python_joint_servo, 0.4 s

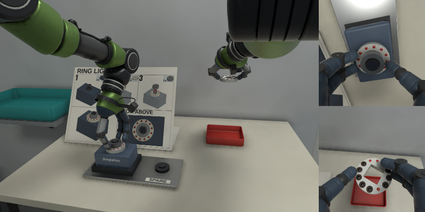R joints 9 22 65 54 -62 36, 766 -228 245, 80 1 -60, 11 -99 12, 44, tips 0 -32 145, 12 22 145, -12 37 147. L joints -16 33 36 -1 -108 0, 536 96 98, 0 1 -100, -96 28 0, 42, tips 0 30 145, 12 -29 146, -12 -29 146. Torso joints 836. Base. Camera -17 -187 419, 91 23 -34, 23 -97 -5
right.servo_j([0.155, 0.392, 1.126, 0.948, -1.090, 0.623])
right.gripper.move(0.044)
right.move_thumb(0.000, -0.032, 0.145)
right.move_index(0.012, 0.022, 0.145)
right.move_middle(-0.012, 0.037, 0.147)
left.servo_j([-0.276, 0.570, 0.629, -0.015, -1.893, -0.001])
left.gripper.move(0.042)
left.move_thumb(0.000, 0.030, 0.145)
left.move_index(0.012, -0.029, 0.146)
left.move_middle(-0.012, -0.029, 0.146)
torso.move(0.836)
base.move(0.000, 0.000, 0.000)

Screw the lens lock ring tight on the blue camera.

right.servo_j([0.155, 0.391, 1.129, 0.948, -1.091, 0.623])
right.gripper.move(0.029)
right.move_thumb(0.000, -0.022, 0.144)
right.move_index(0.012, 0.021, 0.145)
right.move_middle(-0.012, 0.019, 0.143)
left.servo_j([-0.156, 0.433, 0.860, 0.525, -1.756, 0.845])
left.move_thumb(0.000, 0.029, 0.145)
left.move_middle(-0.012, -0.030, 0.146)
